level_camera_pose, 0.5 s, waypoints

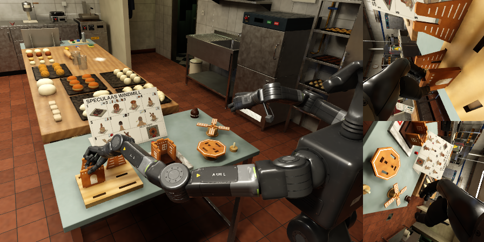R 301 514 1086, 11 58 81, -99 17 1, 38, tips 15 20 124, 24 73 125, 7 73 125, -10 40 66, -21 39 60. L -360 705 830, -58 74 -35, 52 0 -85, 5, tips 15 -35 125, 24 -55 126, 7 -55 125, -10 -40 61, -21 -40 55. Base. Camera 812, 2 48 88, 100 -4 0
R575628522511558581401517501038t500500500i500500500m500500500r500500500l500500500 L410676458442574465552500415005t500500500i500500500m500500500r500500500l500500500 B500500500

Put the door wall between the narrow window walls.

R575628522511558581401517501037t500500501 L429665461442574465552500415000t501485495i498509497m499506497r500500497l500500498
